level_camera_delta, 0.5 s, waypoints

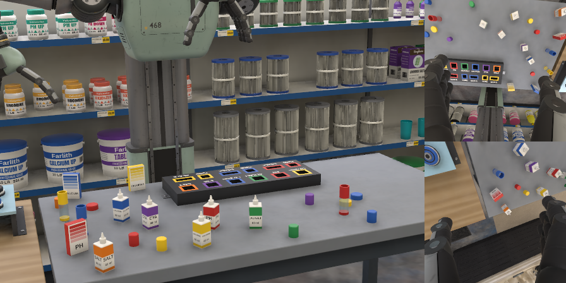R -453 272 1403, 33 94 -7, 93 -31 22, 126, tips 0 -75 145, 23 74 147, 0 74 147, -23 74 147. L 8 124 1481, 0 100 0, -94 0 -33, 126, tips 0 76 145, 23 -74 147, 0 -74 147, -23 -74 147. Base. Camera 608, -1 25 97, 100 3 0

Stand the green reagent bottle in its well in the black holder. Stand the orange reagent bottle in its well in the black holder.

R612602497499455482500 L500500500500500500500 B500500500
